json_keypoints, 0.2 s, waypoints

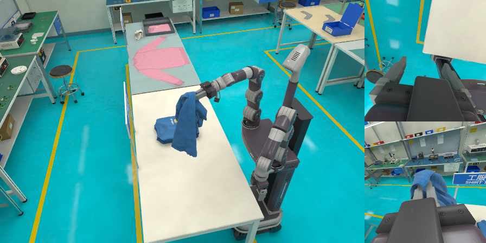R 532 3 715, 95 24 -18, 25 -97 0, 11. L 272 392 317, 0 0 -100, 0 -100 0, 94. Base. Camera 780 1105 1536, -12 -74 -66, -98 20 -4
{"right": {"points": [417.4, -25.9, 737.1, 527.8, 18.4, 714.9, 535.6, -12.0, 715.0]}, "left": {"points": [272.6, 391.8, 437.3, 272.4, 334.6, 317.4, 272.4, 448.6, 317.2]}, "base": [0.0, 0.0, 0.000]}

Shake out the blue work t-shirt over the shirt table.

{"right": {"points": [416.3, -28.8, 637.3, 527.0, 13.7, 614.8, 533.6, -11.5, 614.8]}, "left": {"points": [272.3, 391.5, 437.4, 272.2, 334.4, 317.4, 272.3, 448.4, 317.4]}, "base": [0.4, 0.4, 0.000]}
